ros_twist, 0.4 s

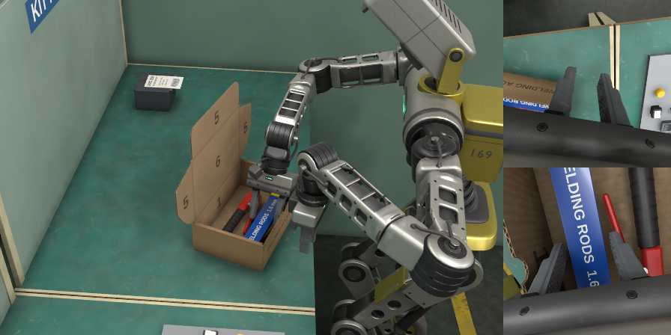R 401 168 39, 7 35 -93, 98 -19 0, 51. L 281 349 152, 0 0 -100, 20 98 0, 26. Base. Camera 237 1261 1028, 14 -78 -60, -98 -20 3

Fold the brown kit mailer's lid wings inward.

right_twist: {linear: {x: -0.007, y: -0.006, z: 0.137}, angular: {x: 0.00, y: 0.00, z: 0.00}}
right_gripper: {position: 0.044}
left_twist: {linear: {x: 0.000, y: 0.000, z: 0.000}, angular: {x: 0.00, y: 0.00, z: 0.00}}
left_gripper: {position: 0.026}
cmd_vel: {linear: {x: 0.000, y: 0.000}, angular: {z: 0.000}}
